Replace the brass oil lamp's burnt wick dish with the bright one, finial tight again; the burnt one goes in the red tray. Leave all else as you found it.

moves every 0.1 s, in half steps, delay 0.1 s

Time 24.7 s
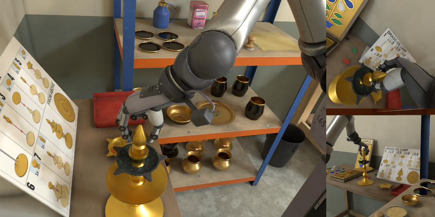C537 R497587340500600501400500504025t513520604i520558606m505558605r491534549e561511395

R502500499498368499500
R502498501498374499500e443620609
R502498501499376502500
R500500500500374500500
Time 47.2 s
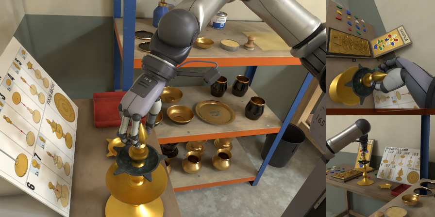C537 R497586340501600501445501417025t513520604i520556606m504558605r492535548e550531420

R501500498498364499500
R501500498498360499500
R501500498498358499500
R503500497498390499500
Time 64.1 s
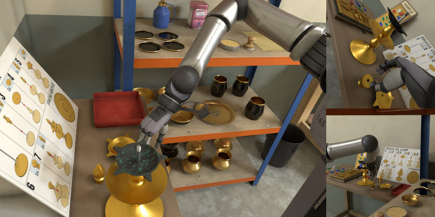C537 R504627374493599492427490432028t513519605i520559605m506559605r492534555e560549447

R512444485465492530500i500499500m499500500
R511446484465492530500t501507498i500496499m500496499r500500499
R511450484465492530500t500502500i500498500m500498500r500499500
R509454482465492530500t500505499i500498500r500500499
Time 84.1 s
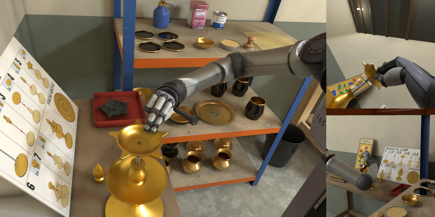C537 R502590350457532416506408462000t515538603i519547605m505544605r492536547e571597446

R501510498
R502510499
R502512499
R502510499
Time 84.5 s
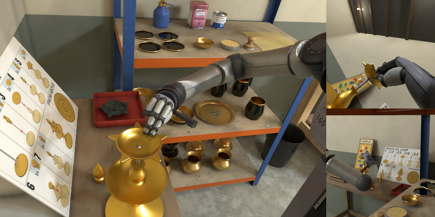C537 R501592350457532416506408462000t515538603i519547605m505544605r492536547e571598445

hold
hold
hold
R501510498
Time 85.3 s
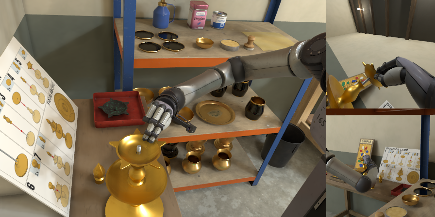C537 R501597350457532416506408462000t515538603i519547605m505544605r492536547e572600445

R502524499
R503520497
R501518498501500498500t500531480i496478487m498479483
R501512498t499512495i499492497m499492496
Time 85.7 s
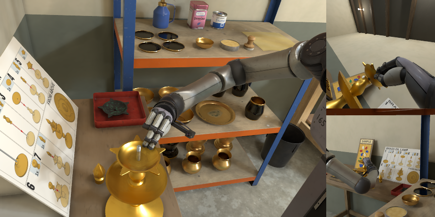C537 R502602350457532416506408462000t515538603i519547605m505544605r492536547e573602444

R501506498t500499500i500501500m500501500
Rt500498500i500502500m500502500
Rt500497500i500503500m500503500
Rt499496499i500503499m500503499
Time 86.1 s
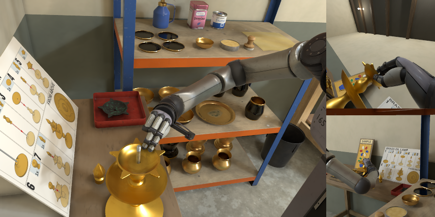C537 R501603350457533416505408462000t515536603i519550606m505547606r492536547e573603443

Rt498488500i500509499m500510499r500499504
Rt498489501i500509500m500508500r500498505
Ri500506500r500498507
R506494508i501499500
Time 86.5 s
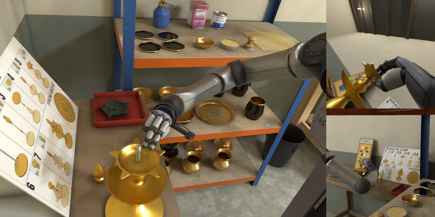C537 R502603350457533416505408462018t514525603i519558605m505555605r492534551e573603443

R513490522t499499501r500500503
R520486539501500498500t499490500i500507500m500509500r500500502
R526486549505502497500t499484500i500515500m500516500
R526492549512504495500t500485500e530454550
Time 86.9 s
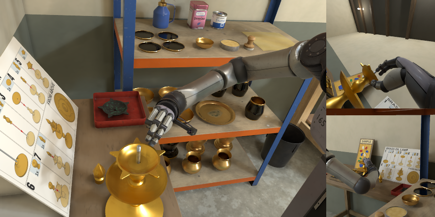C537 R504601354457533416504408462028t513519604i520560605m505560605r492534555e575601446

R519504545521508491500i500508500e526444551
R513518537530510488500
R508530531537512485500
R507536529540514484500
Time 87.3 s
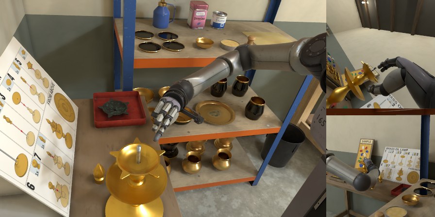C537 R507603362455546423498413450052t513507604i520571605m505571605r492534555e580593454

R505538526540516482500
R503540526540516482500
R502542523542514482500
R501542521540514484500
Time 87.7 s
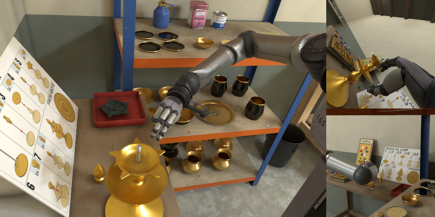C537 R507611367455567440484428432052t513507604i520571605m505572605r492534555e581583459

R500540516537514485500
R500540515533512486500
R499540512533512486500
R499544510533512486500
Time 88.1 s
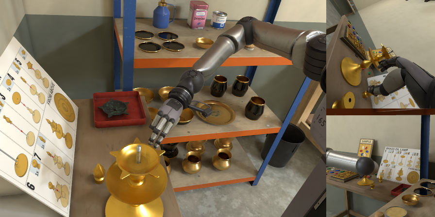C537 R507618371458581459473446420052t513507604i520571605m505572605r492534555e577572460

R497548512535514487500
R494554513539514486500
R494552513537514485500
R494542513532512488500
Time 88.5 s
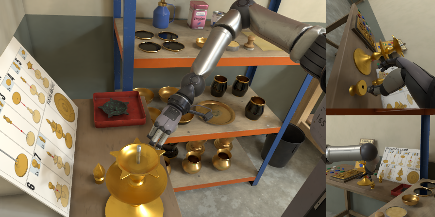C537 R507627372463590479464465414052t513507604i520571605m505572605r492534555e568557455

R495530509523508492500
hold
hold
hold
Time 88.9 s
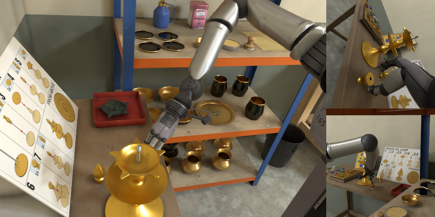C537 R506632375466594492458477412052t513507604i520571605m505572605r492534555e560547446

hold
R499500496502500494500
R495502496504500486500
R489506495506500477500
R485510494509500467500
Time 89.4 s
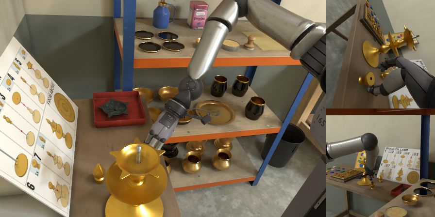C537 R506632374469595493458479412052t513507604i520571605m505572605r492534555e559546444

R485516494510500463500
R487522494510500463500t500505500i500495500m500496500
R490526497508500469500t500513500i500488500m500488500
R495526496505500474500t500513500i500488500m500488500
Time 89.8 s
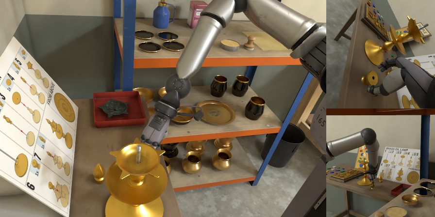C537 R504635374488599498455493411051t513508604i520571605m505571605r492534555e553540434

R499520498t500502500i500499500m500499500
R501510498502500492500t500507499i499497500m500498499r500500499
Rt501515497i499494499m500495498r500500497
Rt502522495i499489498m500490497
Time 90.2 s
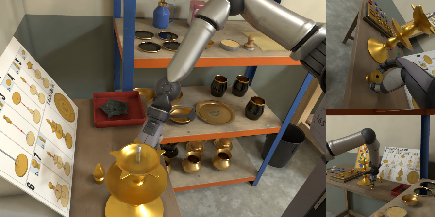C537 R504639374500600500455500411035t513516604i520563605m505563605r492534555e550541429

Rt502519495
Rt502520494i499487497m500489497r500500498
Rr500500498
Rr500500498
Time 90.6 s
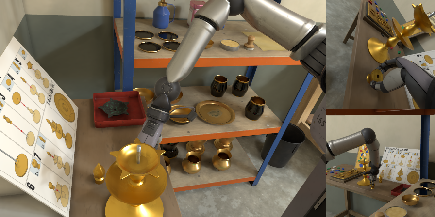C537 R504639374500600500455500411029t513520604i520561605m505561605r492534552e549541429

Rt501520494r500500498
hold
Rr500500498
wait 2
R501480498r500501499
R501458498
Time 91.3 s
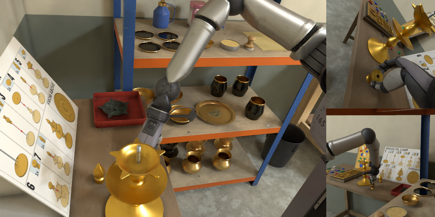C537 R504639374500600500455500411029t513519604i521561605m505561605r492534548e549541429

R501430496
R502410492
R503390490r500501499
R501376488
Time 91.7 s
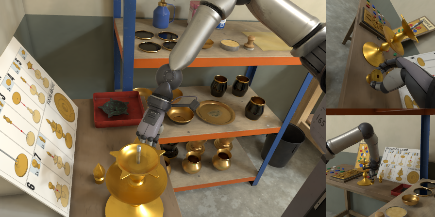C537 R503628373500600500455500411029t513519604i521561605m505561605r492535548e552533428

R499370487
R500366485
R502366486500502500500
R500368484
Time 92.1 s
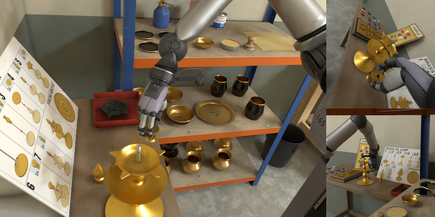C537 R503606372500600500455500411029t513519604i521561605m505561605r492536547e561520426

R497374472
R493384457
R487410432
R484438413
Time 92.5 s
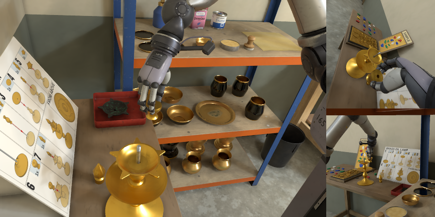C537 R502585367500600500454500411029t513519604i521560605m505561605r492536547e569510421

R482468400
R479486395e475498418
R479496401
R483504412
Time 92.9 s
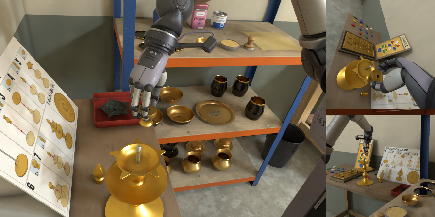C537 R499580351500600500454500411029t513519604i521560605m505561605r492536547e567507409

R490512437
R495518464
R498514485
hold
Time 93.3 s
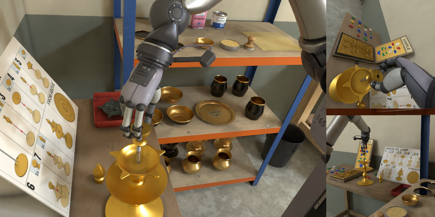C537 R497582341500600500454500411029t513519604i521560605m505561605r492536547e563509400

hold
R502500499
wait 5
R504498501
hold
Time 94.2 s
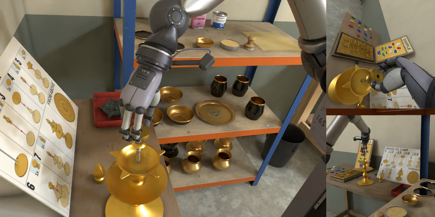C537 R497583340500600500454500411029t513519604i521560605m505561605r492536547e562510399

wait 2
R501498498
hold
R501498496
hold
R501500496t503520494r499501500
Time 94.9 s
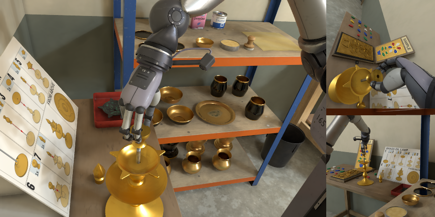C537 R497583340500600500454500411029t513519604i521560605m505561605r492536547e562509400

R501504496
R501508496
R502510499
R502510499
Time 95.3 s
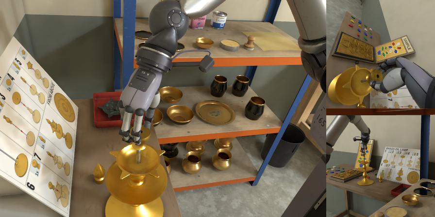C537 R497584340500600500454500411029t514519604i521561605m505561605r491536547e562510399

R502508499
R502508499
R502510499
Rt500520494i498488497
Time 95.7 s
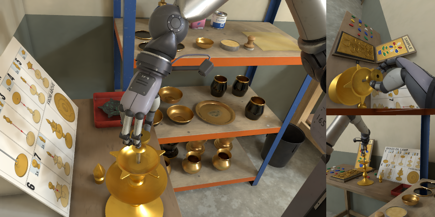C537 R497586340500600500454500411029t514519604i521561605m505561605r491536547e561510399

R501504498
hold
hold
hold
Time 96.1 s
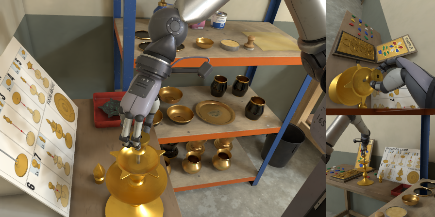C537 R497587340500600500454500411029t514519604i520560605m505561605r491536547e561511399

R502508499
R502520499
R502530499
R502534501
R501530498
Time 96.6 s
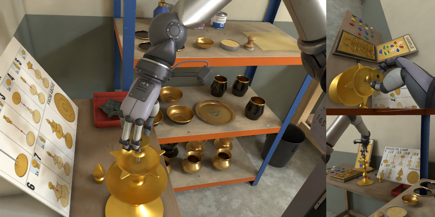C537 R497589340500600500454500411029t513519604i520560605m505561605r491536547e560512399

R502524499
R502520499
R502516499t500516496i498492498m500493498
R502512499500502500500t500505499i499497499m500497499
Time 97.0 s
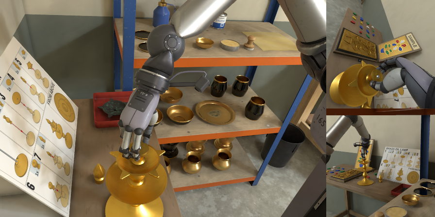C537 R497594340500600500454500411029t513519604i520560605m505561605r491536547e558514400

Rt500499500i500501500m500501500
R502500499500502500500t500498500i500502500m500502500
Rt500497500i500503500m500503500
Rt500496500i500504500m500504500
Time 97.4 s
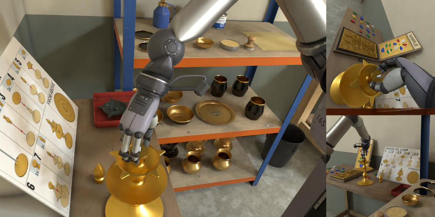C537 R497596340500600500453500412033t513517604i520562605m505562605r491536547e557514400

Rt500490500i500509500m500509500r500499504
Rt500492500r501498505
Rm500505500r501498505
Rr500499505
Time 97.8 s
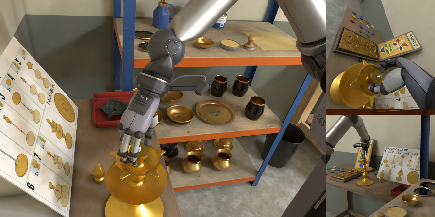C537 R497596340500600500453500412048t513509604i520570605m505570605r491535550e557514400

R501488498
R500468500t500502500i500499500m500499500
R495452505499500502500t500504500i500498500
R488446513499500504500t500511499i499495500m500495499r500500499
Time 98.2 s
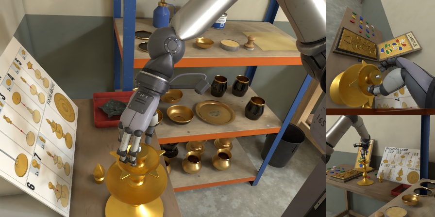C537 R497594340500600500453500412051t513508604i520572605m505571605r491534555e558514399

R468458533499498510500t500505500i500497500m500498500r501500500
R443474555498496514500t500512499i499493500m500493500r500500499
R421494576497492520500t499495500i500501500m500501500r500499501
R412510586496492524500m500501500
